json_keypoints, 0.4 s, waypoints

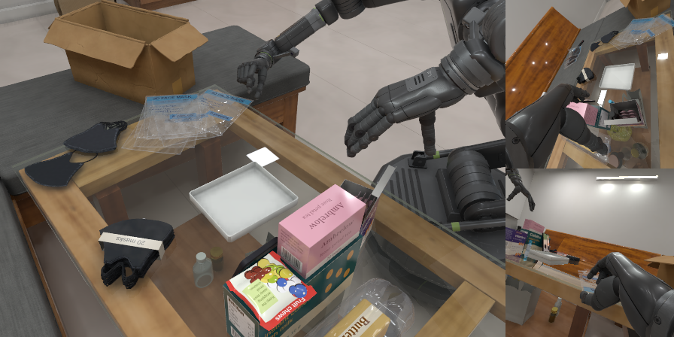R 662 -81 24, -4 82 -58, 39 54 74, 16, tips 15 26 124, 15 69 125, 6 44 74, -10 40 66, -21 39 59. L 352 479 279, 0 0 -100, -100 0 0, 96, tips 15 12 123, 21 -106 124, 4 -106 125, -13 -107 122, -28 -104 102. Camera 476 1017 664, 13 -75 -65, -99 -17 0
{"right": {"points": [667.0, -178.8, 93.2, 655.4, -90.7, 10.6, 669.5, -71.2, 37.2], "thumb": [15.0, 25.5, 124.2], "index": [15.5, 69.2, 125.1], "middle": [6.3, 43.6, 73.5], "ring": [-10.0, 40.1, 65.8], "little": [-21.0, 39.2, 59.4]}, "left": {"points": [352.0, 479.4, 398.6, 293.8, 479.2, 278.7, 409.8, 479.2, 278.5], "thumb": [15.0, 12.0, 123.1], "index": [21.1, -105.7, 124.2], "middle": [4.0, -106.2, 125.3], "ring": [-12.6, -106.9, 121.5], "little": [-28.1, -104.4, 102.2]}}

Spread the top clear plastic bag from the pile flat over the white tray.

{"right": {"points": [686.4, -161.8, 72.9, 673.7, -74.6, -10.8, 688.8, -53.3, 18.0], "thumb": [15.0, 23.3, 124.5], "index": [14.6, 70.2, 125.6], "middle": [6.1, 43.5, 74.6], "ring": [-9.9, 40.3, 66.4], "little": [-21.4, 39.2, 60.0]}, "left": {"points": [351.8, 479.2, 398.6, 293.7, 479.1, 278.7, 409.7, 479.0, 278.6]}}
